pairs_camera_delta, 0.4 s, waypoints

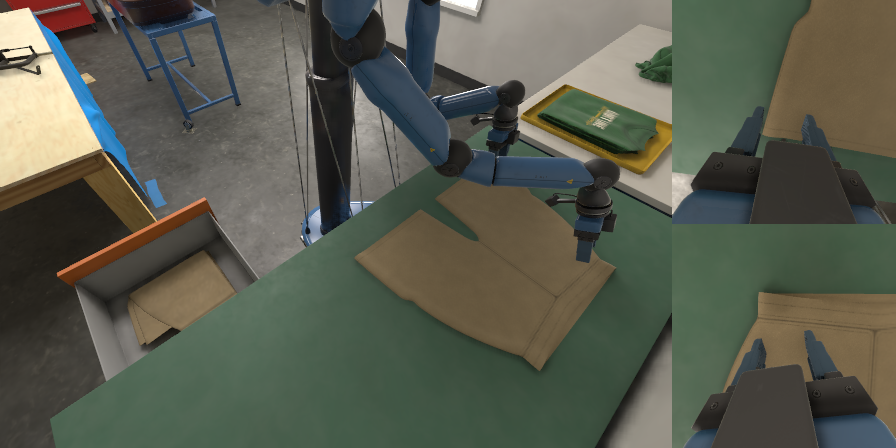R 665 68 817, 30 81 51, -65 56 -52, 57. L 544 -214 1039, 17 73 66, -75 53 -40, 56. Base. Camera 970, -2 -61 -79

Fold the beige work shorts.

R: position x=+38 y=+15 z=-3 rotation rx=+0.8 ry=+9.5 rz=+4.4 | L: position x=-8 y=-2 z=+8 rotation rx=+0.2 ry=+0.3 rz=+1.4 | base forward=+0 left=+0 turn_left=+0.0
